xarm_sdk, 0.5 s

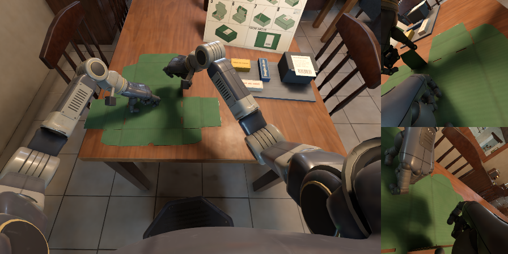R 616 -46 808, 22 -4 -97, 61 79 10, 29, tips 18 17 107, 16 78 108, 6 44 74, -10 40 66, -21 39 60. L 529 99 759, -8 0 -100, -20 98 2, 31, tips 15 -16 107, 16 -79 107, 6 -44 74, -10 -40 66, -22 -39 60. Base. Head -9 60. Camera 95 -11 1338, 49 -8 -87, -16 -99 0
right.set_servo_cartesian([615.6, -46.3, 808.2, 174.1, 11.5, 140.9])
right.set_gripper_position(257)
right.move_thumb(18.0, 16.8, 106.7)
right.move_index(16.0, 78.1, 107.6)
right.move_middle(6.0, 43.7, 74.3)
right.move_ring(-9.7, 40.4, 66.3)
right.move_little(-21.2, 39.3, 60.0)
left.set_servo_cartesian([528.6, 99.4, 759.5, 178.9, -4.7, -168.6])
left.set_gripper_position(271)
left.move_thumb(15.5, -15.6, 107.2)
left.move_index(15.8, -78.9, 107.5)
left.move_middle(6.2, -43.6, 74.1)
left.move_ring(-9.9, -40.2, 66.4)
left.move_little(-21.5, -39.1, 60.1)
base.move(0.0, 0.0, 0.0)
head.move(-9.2, 60.3)

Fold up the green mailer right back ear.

right.set_servo_cartesian([623.7, 7.7, 764.8, 173.8, 11.6, 140.7])
right.set_gripper_position(248)
right.move_thumb(17.9, 17.1, 106.1)
right.move_index(15.5, 78.1, 107.6)
right.move_middle(6.0, 43.7, 74.4)
right.move_ring(-9.5, 40.1, 66.3)
right.move_little(-20.9, 39.3, 60.1)
left.set_servo_cartesian([527.5, 100.6, 747.4, 177.9, -5.0, -168.7])
left.set_gripper_position(339)
left.move_thumb(15.4, -13.2, 106.3)
left.move_index(12.9, -91.0, 111.3)
left.move_middle(6.1, -43.5, 73.4)
left.move_ring(-9.9, -40.2, 66.5)
left.move_little(-21.3, -39.1, 60.2)
base.move(0.1, 0.1, 0.0)
